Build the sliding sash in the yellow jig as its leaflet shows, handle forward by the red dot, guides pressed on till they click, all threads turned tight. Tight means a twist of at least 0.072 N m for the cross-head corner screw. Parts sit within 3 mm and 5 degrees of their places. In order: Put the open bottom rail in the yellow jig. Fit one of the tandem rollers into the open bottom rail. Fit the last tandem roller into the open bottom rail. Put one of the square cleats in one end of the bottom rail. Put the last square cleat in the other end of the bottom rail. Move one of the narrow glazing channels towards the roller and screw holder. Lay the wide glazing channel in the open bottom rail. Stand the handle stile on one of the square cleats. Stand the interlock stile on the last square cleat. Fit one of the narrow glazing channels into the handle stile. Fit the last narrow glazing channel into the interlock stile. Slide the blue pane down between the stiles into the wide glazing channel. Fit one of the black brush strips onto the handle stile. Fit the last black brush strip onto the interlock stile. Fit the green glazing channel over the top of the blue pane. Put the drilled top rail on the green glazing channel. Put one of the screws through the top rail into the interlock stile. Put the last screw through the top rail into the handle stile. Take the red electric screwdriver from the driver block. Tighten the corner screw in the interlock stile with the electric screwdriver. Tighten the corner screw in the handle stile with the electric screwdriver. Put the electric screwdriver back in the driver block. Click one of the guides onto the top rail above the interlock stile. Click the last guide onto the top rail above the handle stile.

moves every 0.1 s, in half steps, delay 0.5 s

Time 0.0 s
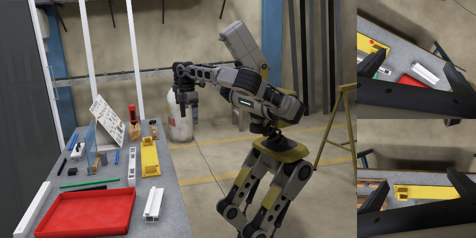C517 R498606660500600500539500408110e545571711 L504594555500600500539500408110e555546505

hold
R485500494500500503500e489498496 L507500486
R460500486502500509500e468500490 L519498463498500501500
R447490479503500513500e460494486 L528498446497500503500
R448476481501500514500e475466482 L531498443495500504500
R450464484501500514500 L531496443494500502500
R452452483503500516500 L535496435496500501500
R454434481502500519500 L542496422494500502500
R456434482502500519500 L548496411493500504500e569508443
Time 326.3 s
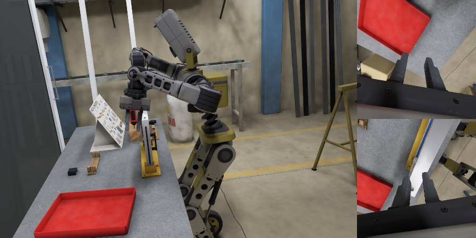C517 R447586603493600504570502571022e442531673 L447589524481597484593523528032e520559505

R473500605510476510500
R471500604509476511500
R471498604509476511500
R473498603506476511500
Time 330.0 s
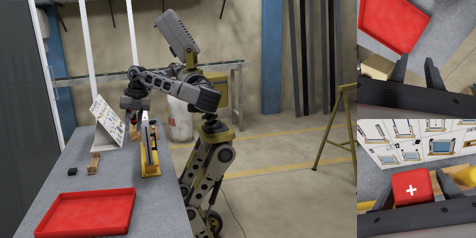C517 R414628706446584491484500599072e491569763 L447589524481597484593523528032e520559505

R502500499500500500490
R500500500500500500490
hold
hold
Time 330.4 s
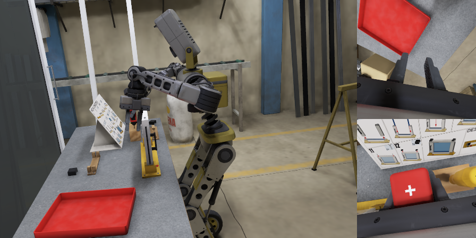C517 R414629706446584491484500599042e491569763 L447589524481597484593523528032e520559505

hold
hold
R500474500
R500448500
R502432499
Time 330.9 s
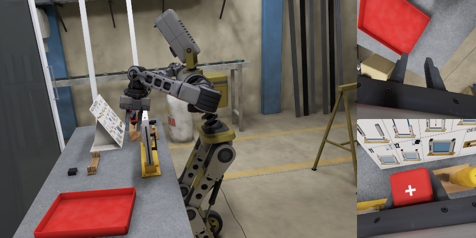C517 R414629706446584491484500599042e491569763 L447589524481597484593523528032e520559505

R500426497
R502420496500494500500
R502418493500486500500
R504424489498474501500
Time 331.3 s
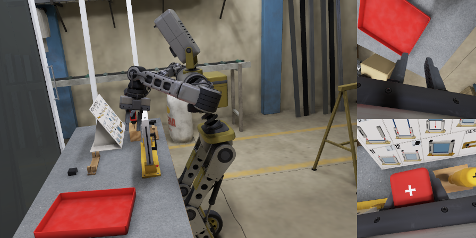C517 R414623706446584491484500599042e492568763 L447589524481597484593523528032e520559505

R506428485498466501500
R509430485500462500500
R509432482501462502500
R509432482501462502500
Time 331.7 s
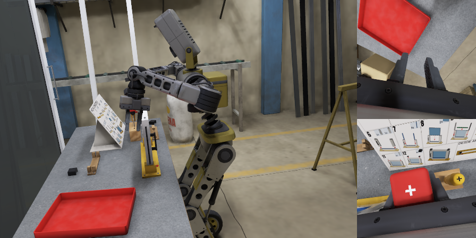C517 R415607705447584489479500598042e493567763 L447589524481597484593523528032e520559505

R509432482500462500500
R510432484500462500500
R509432485500462500500
R510430484500462500500
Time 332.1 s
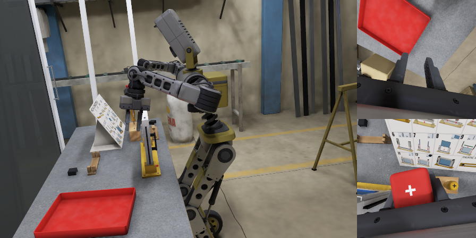C517 R416592702452584475453500588042e493566763 L447589524481597484593523528032e520559505

R510432484500462500500e471470487
R511432485498462501500
R511432485498462501500
R513438481500462500500
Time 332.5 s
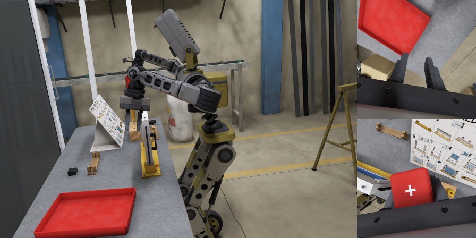C517 R418577698461584462430500571042e488564762 L447589524481597484593523528032e520559505

R517444476500462500500
R521454469500462500500
R525464464500462500500
R531478456500464500500
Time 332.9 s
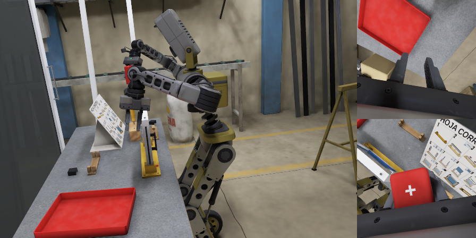C517 R421562695474584452412500548042e481557760 L447589524481597484593523528032e520559505

R535486448500464500500
R537494444500462500500e478480482
R538498443500462500500
R540498441500462500500
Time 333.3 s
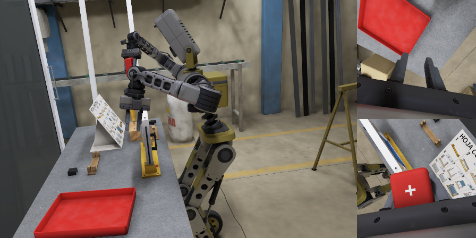C517 R425552688489584447402500521042e473551755 L447589524481597484593523528032e520559505

R541498443500462500500
R538500445500464500500
R533504452500468500500
R521518469499480498500
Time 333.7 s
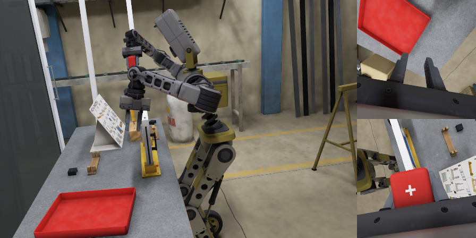C517 R433551677504584446400500493042e468547751 L447589524481597484593523528032e520559505

R510530487499490498500
R503522497
hold
hold
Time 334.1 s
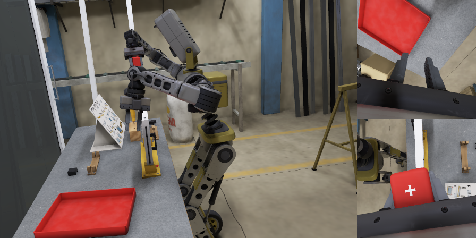C517 R441551665518584449406500466042e461544745 L447589524481597484593523528032e520559505

hold
L499496530506500501500
L497492562513502500500
L497490591520504499500
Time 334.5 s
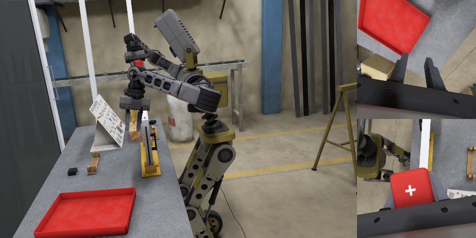C517 R443556663521584450408500462042e460546746 L447589524481597484593523528032e520559505

L495488608524504501500e474460509
L496486615526504500500e470454511
L497486616526504500500e467456514
Re505496503 L496486618526504500500e465460514
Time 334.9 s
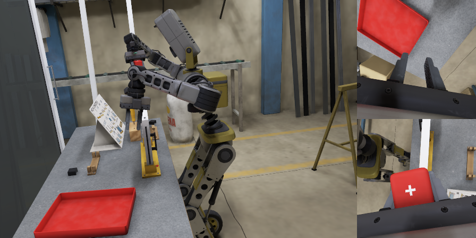C517 R443556663521584450407500462042e460546746 L447588530481597488593522529032e518557506

L496486618527504501500e463460518
L496486618528504500500e460462520
L497484616527504498500e458462524
R500500500 L494484616526504500500e455462527
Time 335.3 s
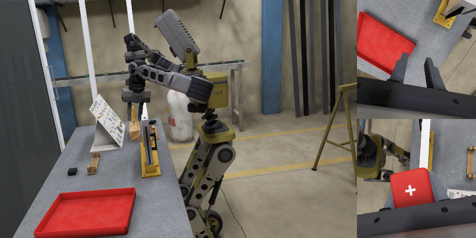C517 R443556663521584450407500462042e460546746 L446586554481598506594516529032e512548508

L494482616527504501500e452468529
L496482618528504500500e451470532
L497484616527504498500e448470538
L494484616527504498500e446472542
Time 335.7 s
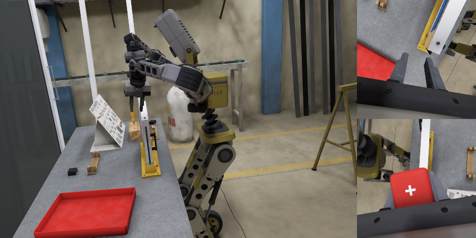C517 R443556663521584450407500462042e461546746 L445583579482595525595510529032e503539513

L494482616527504498500
L496482615527504498500
L496480615527504498500
L495480613526504500500e456474560
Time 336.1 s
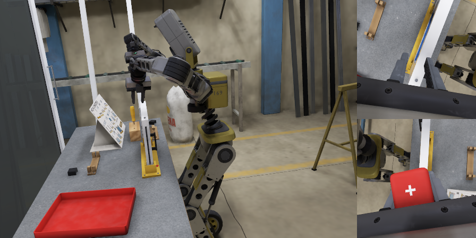C517 R443556663521584450407500462042e461546746 L445579605484589543596504528032e492532520

L497482606524504501500e466468562
L497484585521502501500e474478550
L496488558516500500500e480488535
L496494529508500501500e490496519
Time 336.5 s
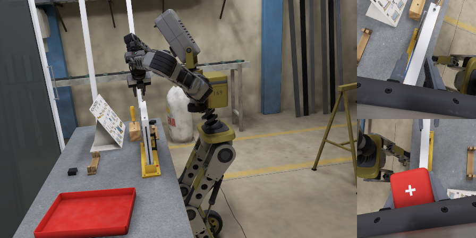C517 R443556663521584450407500462042e461546746 L444576629487580559597497525032e480527531

hold
hold
hold
R501508504500500503500 L500500500
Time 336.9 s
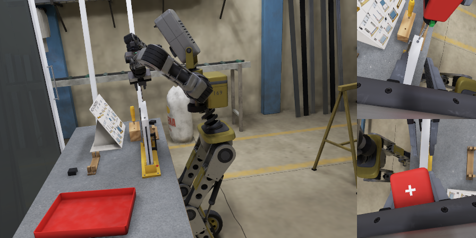C517 R443556663521584450407500462042e461546746 L443573648489571570597493523032e473522542

R502516506
R501518504
R501516502
R500512500
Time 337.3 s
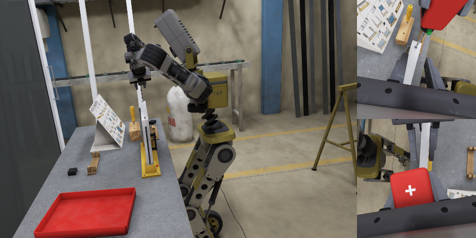C517 R443556663521584450407500462042e461546746 L443572649489570571597493522032e473522543

hold
hold
hold
hold
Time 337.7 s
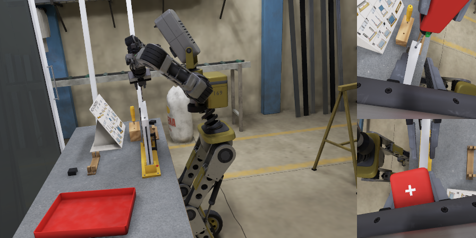C517 R443559664520584449407499462042e462547747 L443572649489570571597493522032e473522543

hold
hold
hold
hold
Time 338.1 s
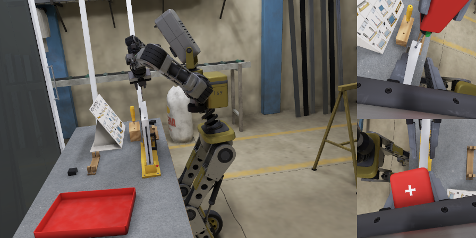C517 R443559664520584449407499462042e462548747 L443572649489570571597493522032e473522543

hold
hold
hold
hold
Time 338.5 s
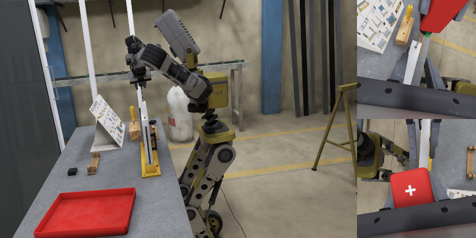C517 R443559664520584449407499462042e462548747 L443572649489570571597493522032e473522543

hold
R500510500
hold
hold
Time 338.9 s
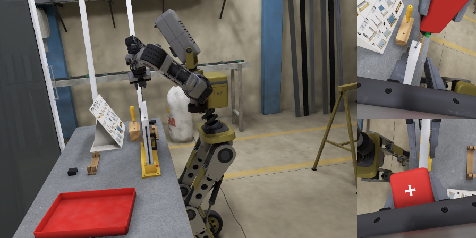C517 R443559664520584449407499462042e462548747 L443572649489570571597493522032e473522543

hold
hold
hold
hold
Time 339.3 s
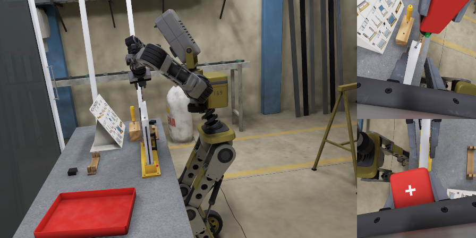C517 R443559664520584449407499462042e462548748 L443572649489570571597493522032e473522543

hold
hold
hold
hold
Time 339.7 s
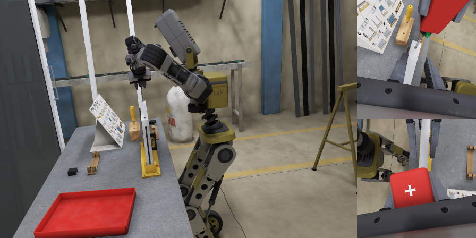C517 R443559664520584449407499462042e462548748 L443572649489570571597493522032e473522543

hold
R497508500
hold
R500508500
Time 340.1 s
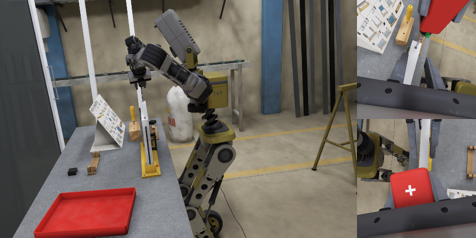C517 R443560664520584449407499462042e462548748 L443572649489570571597493522032e473522543

R500508500
hold
hold
hold
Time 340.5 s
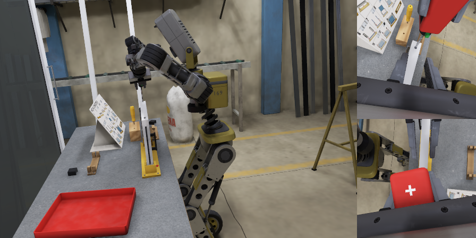C517 R443560664520584449407499462042e462548747 L443572649489570571597493522032e473522543

hold
R500508500
hold
hold
